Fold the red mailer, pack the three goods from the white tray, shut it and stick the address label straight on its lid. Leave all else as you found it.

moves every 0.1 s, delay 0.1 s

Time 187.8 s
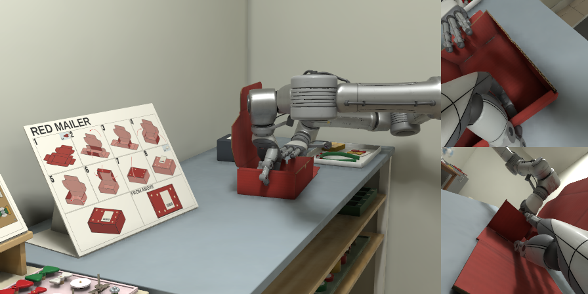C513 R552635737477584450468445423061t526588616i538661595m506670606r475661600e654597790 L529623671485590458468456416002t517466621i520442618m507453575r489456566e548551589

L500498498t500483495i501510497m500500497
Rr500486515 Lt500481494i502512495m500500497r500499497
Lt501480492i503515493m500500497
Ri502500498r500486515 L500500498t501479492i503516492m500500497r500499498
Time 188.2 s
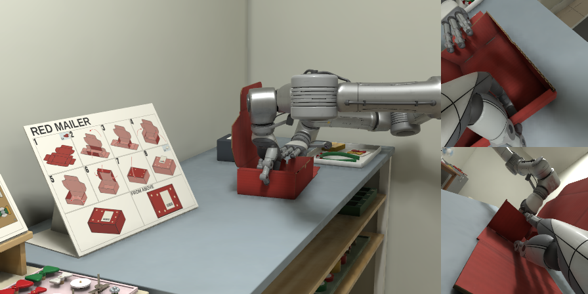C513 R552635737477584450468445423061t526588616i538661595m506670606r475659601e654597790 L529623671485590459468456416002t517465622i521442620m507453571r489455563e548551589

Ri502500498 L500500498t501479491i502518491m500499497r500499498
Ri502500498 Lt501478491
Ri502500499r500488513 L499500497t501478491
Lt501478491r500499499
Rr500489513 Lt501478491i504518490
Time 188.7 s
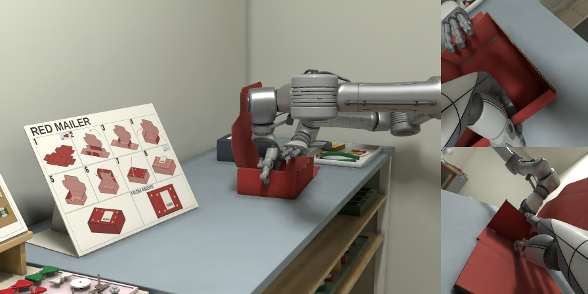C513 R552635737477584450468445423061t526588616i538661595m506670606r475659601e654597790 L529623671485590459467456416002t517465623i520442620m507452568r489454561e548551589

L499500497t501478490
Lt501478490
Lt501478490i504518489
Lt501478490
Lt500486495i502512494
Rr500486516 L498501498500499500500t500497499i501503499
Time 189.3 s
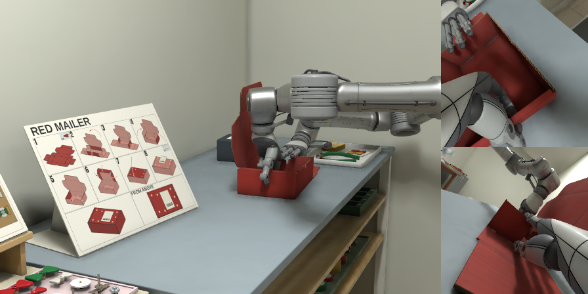C513 R552635737477584450468445423061t526588616i538661595m506670606r475661599e654597790 L529623671485590459467456416002t517465623i520442620m507452568r489453560e548551589

Lt500501500i500499500
L498502499500498500500
Rr500486516 Lt500501499
L499502499501499500500t500501500i500499500
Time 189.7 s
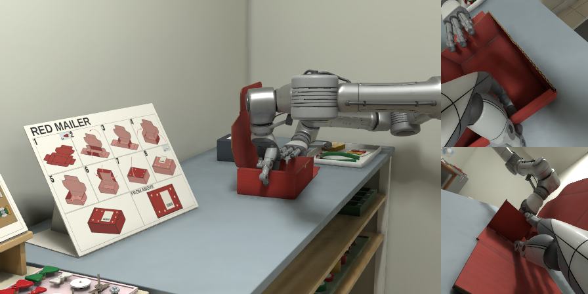C513 R552635737477584450468445423061t526588616i538661595m506670606r475661600e654597790 L528623671486590459469456416004t517466623i520440621m507452568r489453560e548551589

Rr500485516 Lt499504500i499496501
L500500499t499505500i498491502m500501504r500502504
Lt500503499i498489502m500500506r500503507
Lt500500499i498490502m500500506r500503507
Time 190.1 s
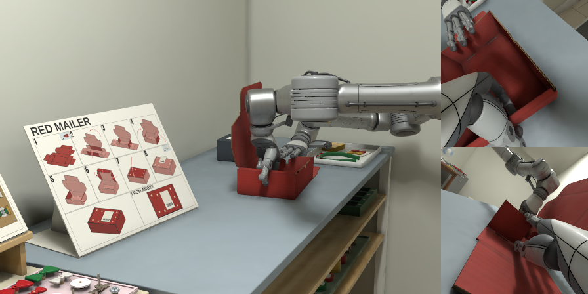C513 R552635737477584450468445423061t526588616i538661595m506670606r475659602e654597790 L528623671486590459469457415013t516471622i518430623m507452573r489456565e549552588

Li498493502m499500507r500501506
Li499496502m499501506r500500504
Rr500488514 Lr500500503
Li500501500
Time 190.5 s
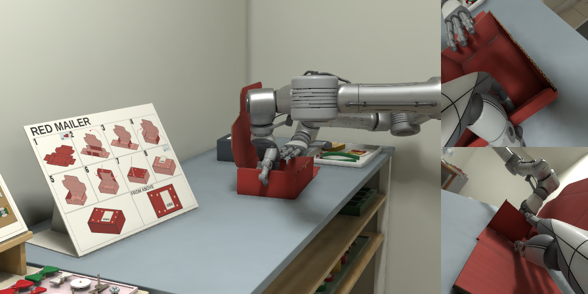C513 R552635737477584450468445423061t526588616i538661595m506670606r475660600e654597790 L528623671486590459469457415015t516469622i517424625m506453579r489456570e549552588

Rr500488514 Li500502500m500500502r500500501
Li500503499
Rr500486515 Li500504499m500500502
Li501505499
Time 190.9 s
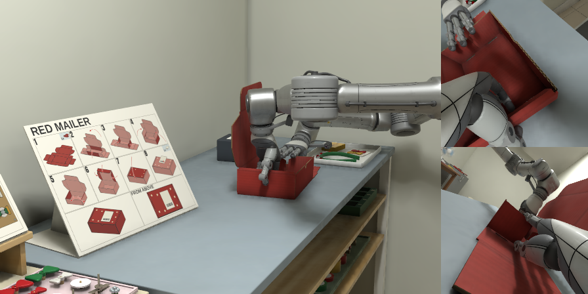C513 R552635737476584450468445423061t526588616i538661596m506670606r475660601e655597790 L528623671486590459469457415014t516469622i517425624m506453580r489456571e549552588

hold
Li501505499
hold
Ri501500499 Li500504499m500500499
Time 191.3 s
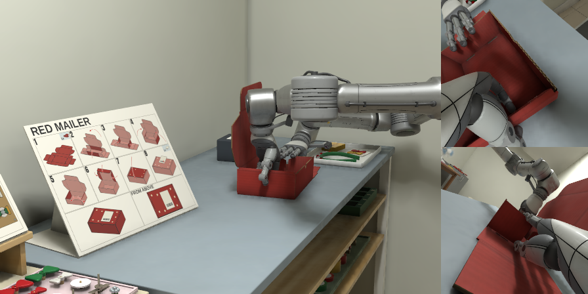C513 R552635737477584450468445423061t526588616i538661595m506670606r475659602e654597790 L528623671486590459469457415012t516469622i518428624m506453581r489456571e549552588

Rr500488513 Li500504499
Lt500498500i500502499
Rr500489513 Lt501496500i500501499
L500499498499501500500
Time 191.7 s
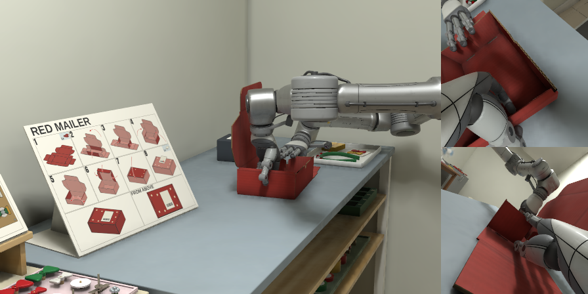C513 R552635737477584450468445423061t526588616i537661595m506670606r475661600e654597790 L528623671486590459469457415010t517467622i518429624m506453580r489456571e549552588

Lt501496500i500501500
L501499498499501501500t501496500i500501500
L501499498t500499500
Rr501486515 Lt501491497i502511496m500500498r500500498
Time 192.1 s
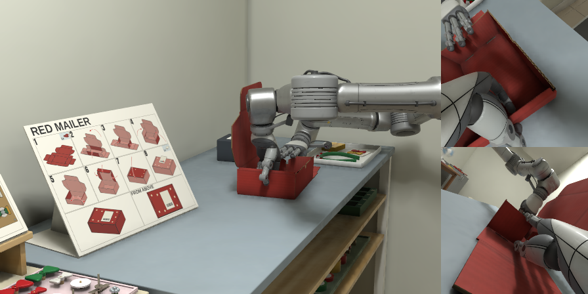C513 R552635737477584450468445423061t526588616i537661596m506670606r475661600e654597790 L528623670485590458468456416008t517465622i518428624m506453580r489456571e549551588

L500499499t502483493i504519491m500500496r500500497
Rr501486515 Lt502478490i505523488r500500497
Ri502500498 L501499500t502480491i503515492m500500497r500500497
Rr500488513 Lt502478491i500516493m500500497r500500497
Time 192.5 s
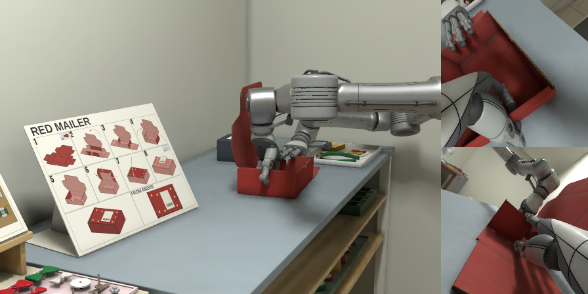C513 R552635737477584450468445423061t526588616i537661595m506670606r476659602e654597790 L528623670485590459469456416000t518462621i527437620m506453576r489456568e549551588

L501500499499501500500t503477490m500500497r500500497
Rr500489513 Lt503477490m500500497r500500497
Lt503477489m500500497r500499497
Lt503477488m501500497r500499497
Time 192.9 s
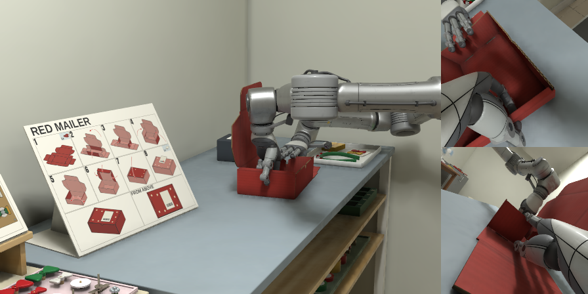C513 R552635737477584450468445423061t526588616i538661595m506670606r475661599e654597790 L528623670485590459468456416000t518461622i521438621m507453572r489455564e549551588

Ri501500499r500487515 L500501500t503479490i501514494m501500497r500499497
L500504500t503481491i500511496m500499497
L501508500t503483492i500510497r500499498
Ri502500499r500486515 L500511499t503483492i500508498
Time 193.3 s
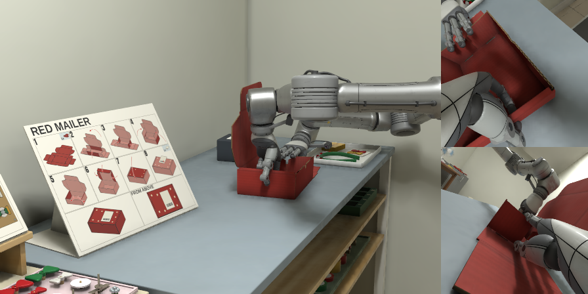C513 R552635737477584450468445423061t526588616i537661595m506670606r475660600e654597790 L529623670485590459468456416000t518462622i520439620m507452569r489455561e549551588

L500514499t503483493i500506499m500499499r500499499
L500516498t502484495i501507498
Rr501488513 L500516498t502484495
L500512498t501484494i501506498
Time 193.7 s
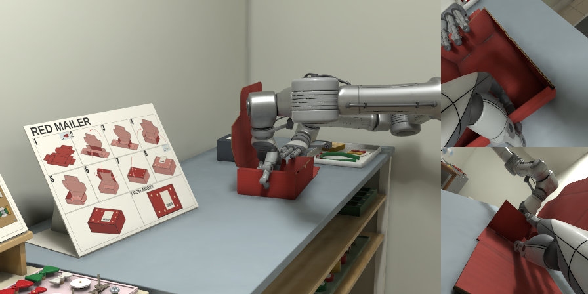C513 R552635737477584450468445423061t526588616i537661595m506670606r475659602e654597790 L528626670485590459468456416002t517464622i520440619m507451568r489454560e548553589

Rr501489513 Lt502484495
Lt501484494
Rr501489513 Lt502484495i501505500
Lt502484495
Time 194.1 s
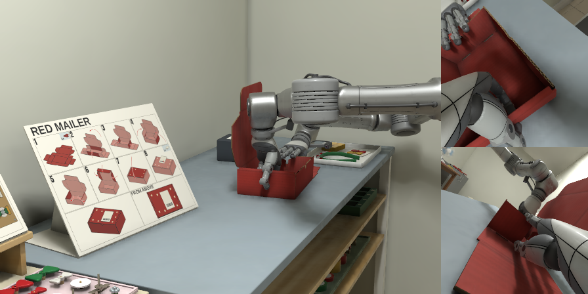C513 R552635737477584450467445423061t526588616i537661595m506670606r475661600e654597790 L529626670485590459468456416002t517464622i520440619m507451568r489454560e548553589

Ri503500498 Lt501484495
Ri503500498r501487515 L500509498t501489497i500503500
Ri503500498 L499507498499499499500t500497499i500501499
Ri503500499 L499504499499498500500t500501500i500500499
L499503499i500499500
Rr501486515 L499503500500499500500
